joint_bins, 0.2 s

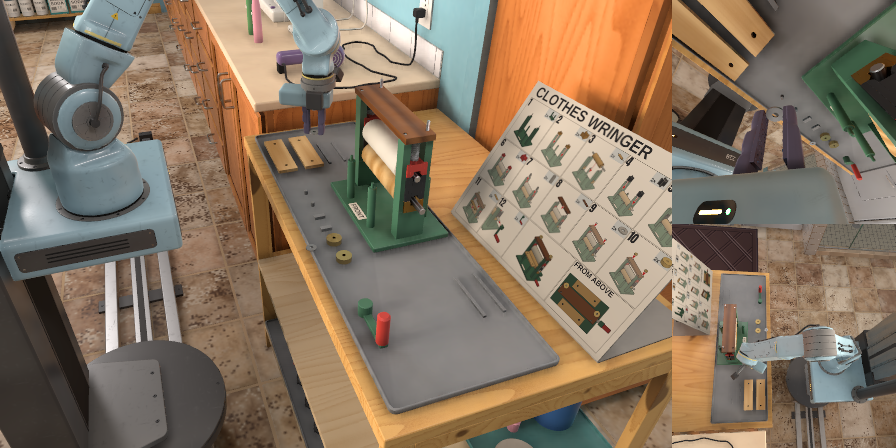R joints -22 32 -23 118 12 39 94, 498 34 136, 0 0 -100, 86 -51 0, 18. Torso joints 521. Base. Camera 176 -967 644, 28 76 -58, 94 -34 1

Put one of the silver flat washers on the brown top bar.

124 119 119 109 107 161 127 31 128 128 128 128
